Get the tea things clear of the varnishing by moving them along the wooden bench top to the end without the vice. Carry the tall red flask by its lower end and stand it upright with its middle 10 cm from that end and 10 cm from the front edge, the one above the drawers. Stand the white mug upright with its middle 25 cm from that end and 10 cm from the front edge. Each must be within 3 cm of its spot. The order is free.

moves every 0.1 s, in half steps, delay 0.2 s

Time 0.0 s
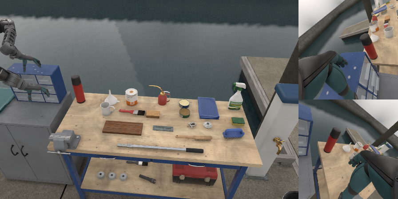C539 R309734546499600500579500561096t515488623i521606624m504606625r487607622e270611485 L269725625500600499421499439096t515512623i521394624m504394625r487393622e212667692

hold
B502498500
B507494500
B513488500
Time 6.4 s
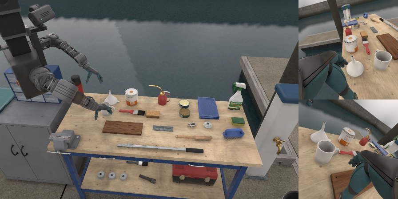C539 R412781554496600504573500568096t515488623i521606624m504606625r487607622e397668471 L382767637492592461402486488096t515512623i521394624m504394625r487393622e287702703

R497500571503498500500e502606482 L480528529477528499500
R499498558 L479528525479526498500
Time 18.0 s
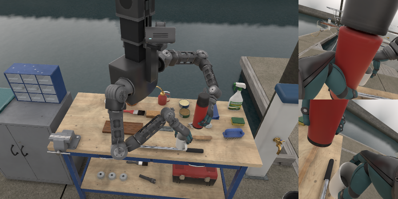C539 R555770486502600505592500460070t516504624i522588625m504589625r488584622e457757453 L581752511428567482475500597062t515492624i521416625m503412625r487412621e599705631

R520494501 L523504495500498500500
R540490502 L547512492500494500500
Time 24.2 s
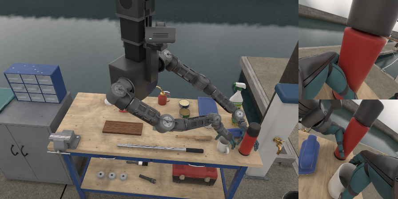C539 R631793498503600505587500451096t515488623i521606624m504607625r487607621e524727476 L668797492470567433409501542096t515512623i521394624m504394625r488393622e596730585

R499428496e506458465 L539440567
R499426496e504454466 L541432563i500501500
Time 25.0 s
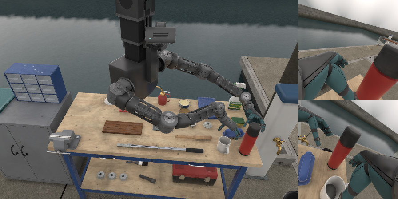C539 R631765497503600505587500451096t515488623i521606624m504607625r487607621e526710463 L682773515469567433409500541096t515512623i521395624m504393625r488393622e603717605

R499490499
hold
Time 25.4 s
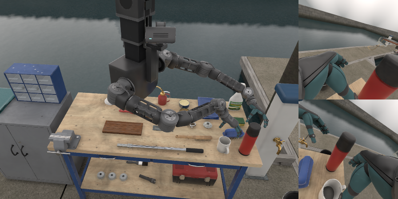C539 R630761496504600505587499450096t515488623i521606624m504607625r487607621e526708462 L685768517469567433409500542096t515512623i521395624m504393625r488393622e603715606

hold
hold
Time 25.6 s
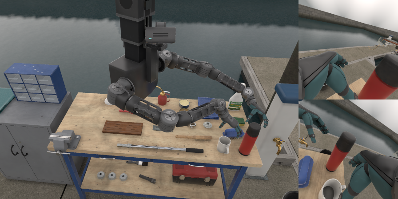C539 R630761496504600505587499450096t515488623i521606624m504607625r487607621e526708462 L684768517469567433409500542096t515512623i521395624m504393625r488393622e603715606

hold
hold
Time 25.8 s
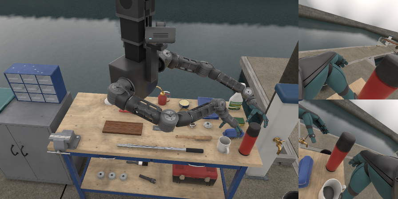C539 R630761496504600505587499450096t515488623i521606624m504607625r487607621e526708462 L684768517469567433409500542096t515512623i521395624m504393625r488393622e603715606

hold
hold
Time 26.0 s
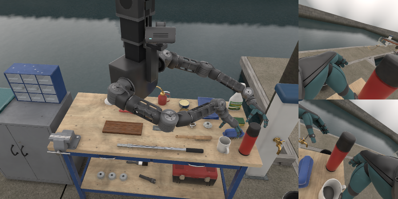C539 R630761496504600505587499450096t515488623i521606624m504607625r487607621e526708462 L684768517469567433409500542096t515512623i521395624m504393625r488393622e603715606

hold
hold
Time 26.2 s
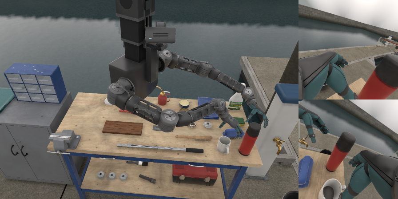C539 R630761496504600505587499450096t515488623i521606624m504607625r487607621e526708462 L684768517469567433409500542096t515512623i521395624m504393625r488393622e603715606

done
